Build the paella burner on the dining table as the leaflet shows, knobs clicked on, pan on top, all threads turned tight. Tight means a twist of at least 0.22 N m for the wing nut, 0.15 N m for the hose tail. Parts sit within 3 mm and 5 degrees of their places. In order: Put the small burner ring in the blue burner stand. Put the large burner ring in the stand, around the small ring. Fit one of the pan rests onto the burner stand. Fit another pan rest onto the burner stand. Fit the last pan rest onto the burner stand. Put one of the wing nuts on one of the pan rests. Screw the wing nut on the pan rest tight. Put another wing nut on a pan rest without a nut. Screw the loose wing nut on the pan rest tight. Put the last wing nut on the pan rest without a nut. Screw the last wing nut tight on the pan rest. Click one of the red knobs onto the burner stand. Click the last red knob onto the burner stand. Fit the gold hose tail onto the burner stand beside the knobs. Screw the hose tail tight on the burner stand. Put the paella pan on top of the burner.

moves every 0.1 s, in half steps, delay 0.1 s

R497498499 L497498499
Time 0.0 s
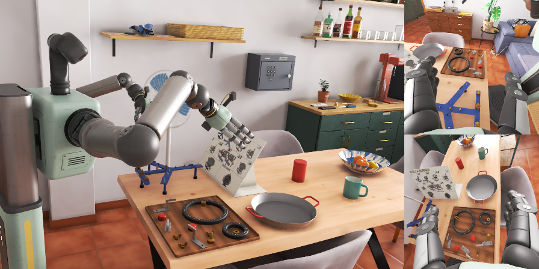C517 R533596560555561557560519422126t500425645i523574647m500574647r477574647e469576454 L450617664547536419413501450126t500576645i523426647m500426647r477426647e343607702

R497496499 L497496499
R497488499e503490501 L497488499e503490501
R497476499e503478501 L497478499e503478501
R497466499e503468501 L497466499e502466499
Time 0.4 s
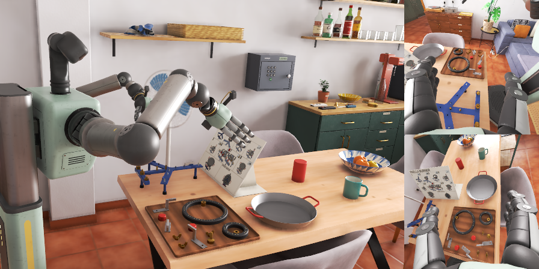C517 R534594560555561557560519422126t500425645i523574647m500574647r477574647e469575454 L450615664547536419413501450126t500576645i523426647m500426647r477426647e343606702

R497458499e505464502 L497458499e504460500
R497452499e508462503 L497452499e504458500
R497450499e508462505 L497450499e504458500
R497456499e506462504 L497454499e504458500
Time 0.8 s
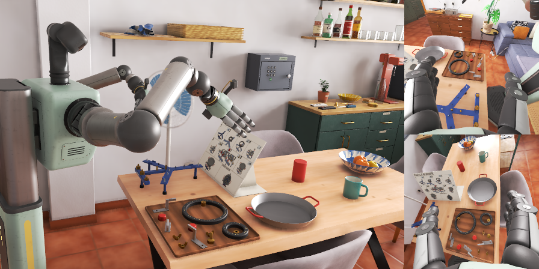C517 R534583560555561557560519422126t500425645i523574647m500574647r477574647e470565454 L450604664547536419413501450126t500576645i523426647m500426647r477426647e343595703

R497460499e503462501 L497458499e503460501
R497462499e503466501 L497462499e503464501
R497466497e504470500 L497468499e502468499
R497462499e503464501 L497464499e504464499
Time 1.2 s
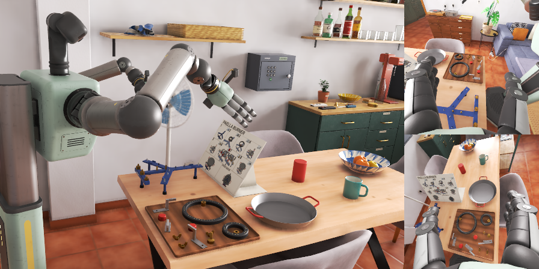C517 R534576560555561557560519422126t500425645i523574647m500574647r477574647e470559454 L450597664547536419413501450126t500576645i523426647m500426647r477426647e343589703

R497460499e503460501 L497462499e503460501
R497460499e503462501 L497458499e503458501
R496460500e505464502 L497458499e504462500
R497462497e503464501 L497462499e504462499
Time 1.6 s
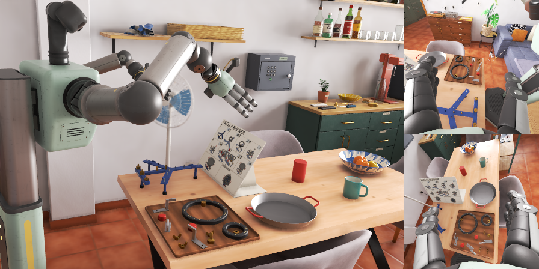C517 R534567560555561557560519422126t500425645i523574647m500574647r477574647e470551454 L450588664547536419413501450126t500576645i523426647m500426647r477426647e343581703

R497456499e503460501 L497458499e503458501
R497460499e503462501 L497460499e502460499
R497462499e503464501 L497462499e503462501
R497462499e503466501 L497464499e504464500
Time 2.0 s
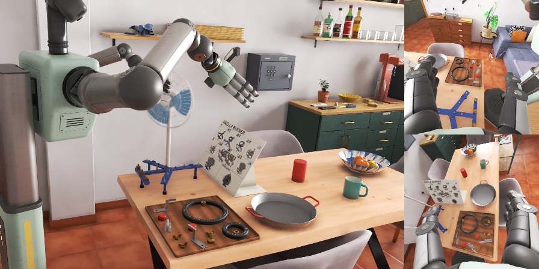C517 R534559560555561557560519422126t500425645i523574647m500574647r477574647e470542454 L450580664547536419413501450126t500576645i523426647m500426647r477426647e343572703

R497464497e504466500 L497464499e504464500
R497458499e503460501 L497456499e504458500
R497458499e503460501 L497458499e503458501
R495464498e503466501 L496464500e502464499
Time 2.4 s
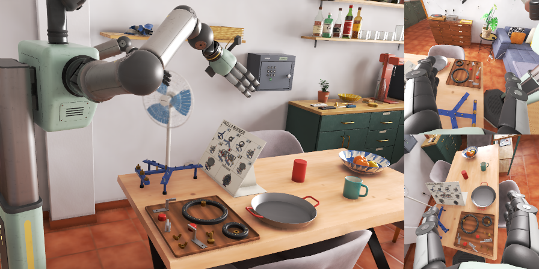C517 R534550560555561557560519422126t500425645i523574647m500574647r477574647e470534454 L450571664547536419413501450126t500576645i523426647m500426647r477426647e343564703

R495462498e503464501 L497462499e502464499
R497464499e503464501 L497464499e503464501
R497472499e500466500 L497472499e502468499
R497482499e499474498 L497482499e502476499
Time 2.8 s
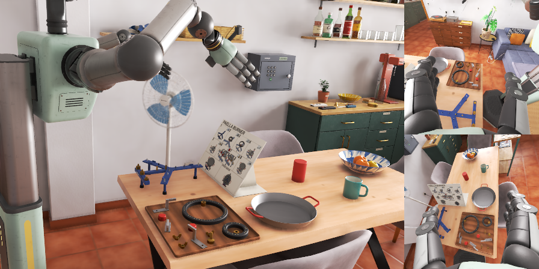C517 R534543560555561557560519422126t500425645i523574647m500574647r477574647e470526454 L450564664547536419413501450126t500576645i523426647m500426647r477426647e343556703

hold
hold
hold
hold
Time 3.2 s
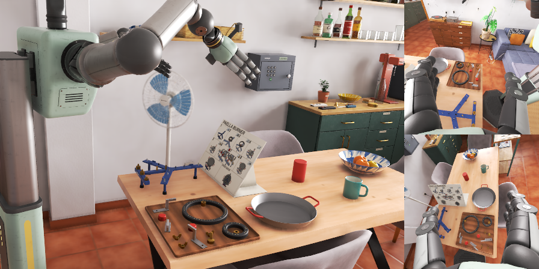C517 R533542560555561557560519422126t500425645i523574647m500574647r477574647e469522454 L450563664547536419413501450126t500576645i523426647m500426647r477426647e343553702

hold
B500500499
B501499493
B503497482
L499498498 B506495470
B508494459
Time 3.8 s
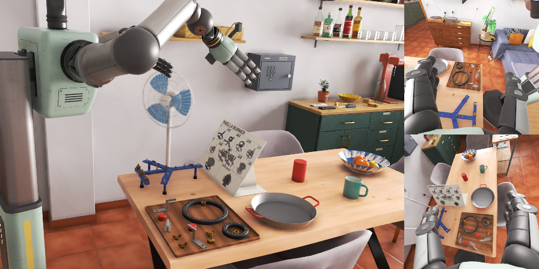C517 R534541557556561556558519421126t500425645i523574647m500574647r477574647e467522451 L453563662545535418412501452126t500576645i523426647m500426647r477426647e347553703

B509492449
B510491441
B511490435
B512489429
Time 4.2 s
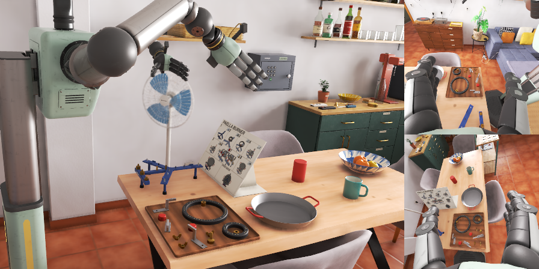C517 R537542533564561547546519413126t500425645i523574647m500574647r477574647e455522438 L473563649532536412406501466126t500576645i523426647m500426647r477426647e373553705

B513488424
B513488423
B513488422
B513488423
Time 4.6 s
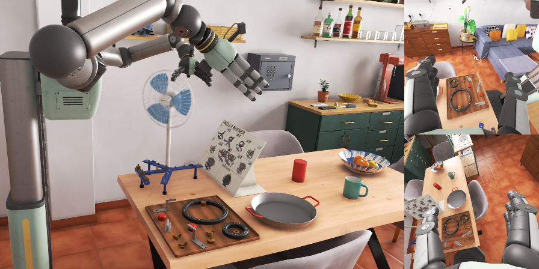C517 R533542491573561530523519404126t500425645i523574647m500574647r477574647e427522419 L500563620509536407400501491126t500576645i523426647m500426647r477426647e424553698

B513488427
B512489433
B511490437
B509492448
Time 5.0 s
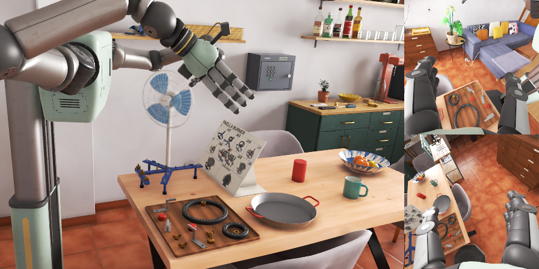C517 R523542460578561515503519402126t500425645i523574647m500574647r477574647e408522411 L516563593491536407401501510126t500576645i523426647m500426647r477426647e451553687

B508493456
B506495466
B504497477
B502499489
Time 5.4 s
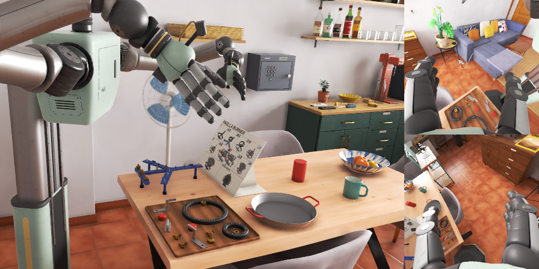C517 R513542440579561504490519402126t500425645i523574647m500574647r477574647e392522408 L524563572478536409403501524126t500576645i523426647m500426647r477426647e473553675

hold
hold
hold
hold
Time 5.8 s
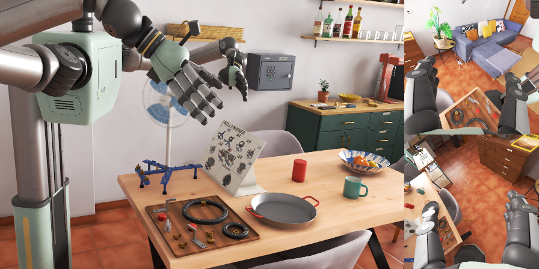C517 R511542438579561502488519403126t500425645i523574647m500574647r477574647e390522407 L525563570476536410403501526126t500576645i523426647m500426647r477426647e476553673

hold
hold
L498500501
L498502501500502496500
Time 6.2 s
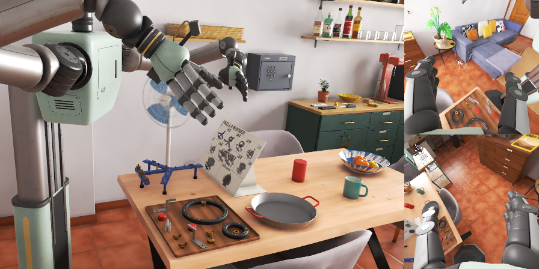C517 R511542437579561502488519403126t500425645i523574647m500574647r477574647e390522407 L525563570476536410403501526126t500576645i523426647m500426647r477426647e476553673

L499506498499502492500
L500512496500504489500
L502516493499506485500
L505520492499506481500
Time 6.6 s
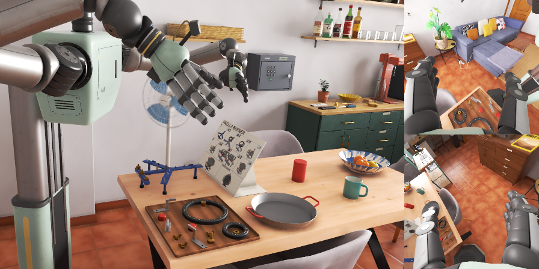C517 R511542438579561502488519403126t500425645i523574647m500574647r477574647e390522407 L525564569476537410404506528126t500576645i523426647m500426647r477426647e476553672

L507524491500508478500
L506528489501510474500
L506534487500512472500
L507538485501512468500e513510484
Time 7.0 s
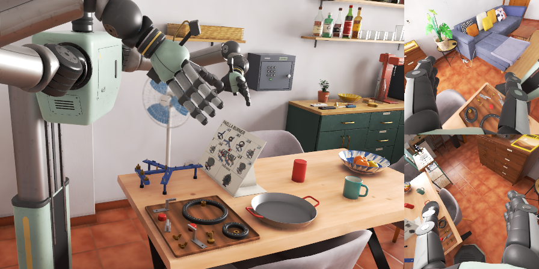C517 R511542437579561502488519403126t500425645i523574647m500574647r477574647e390522407 L527570567477540411408521534126t500576645i523426647m500426647r477426647e478553670

L509542484502514465500e516510481
L507546485501518463500e518506480
L507548485502520461500e518504480
L507552485503522458500
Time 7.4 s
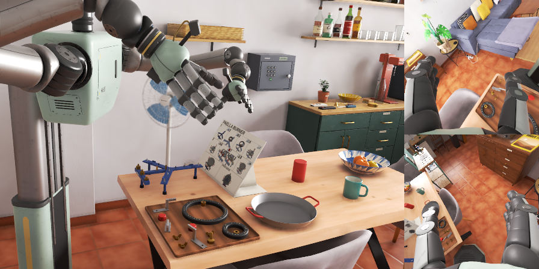C517 R511542437579561502488519403126t500425645i523574647m500574647r477574647e390522407 L530581563478547415424546545126t500576645i523426647m500426647r477426647e482555666

L507556485503524456500
L505558485504528454500
L505562485505532451500
L504560488505534451500e520508473
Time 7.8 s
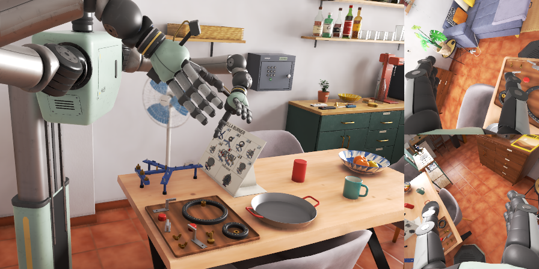C517 R511542437579561502488519403126t500425645i523574647m500574647r477574647e390522407 L531593559479555419449564557126t500576645i523426647m500426647r477426647e485555663

L503564490505536451500e520510473
L501568491507540450500e519506471
L502566493507542450500e521504471
L500568496509546450500e517502472
